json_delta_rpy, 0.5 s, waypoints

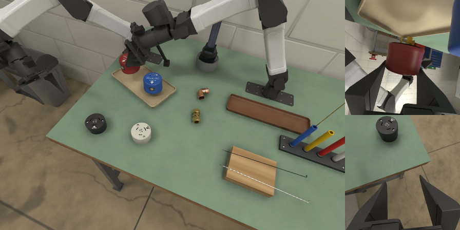R 471 -437 66, 24 57 -79, 97 -19 16, 75. L 224 -262 106, 28 -84 -47, 95 32 -1, 72. Camera 723 93 585, -55 -18 -82, -38 93 5

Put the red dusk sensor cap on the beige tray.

{"right": {"position": {"x": -5.8, "y": 1.1, "z": 1.7}, "rotation": {"roll": 0.8, "pitch": 0.5, "yaw": 1.3}}, "left": {"position": {"x": -32.7, "y": -6.6, "z": -19.8}, "rotation": {"roll": -2.8, "pitch": -1.4, "yaw": -6.5}, "grip": 0.89}}
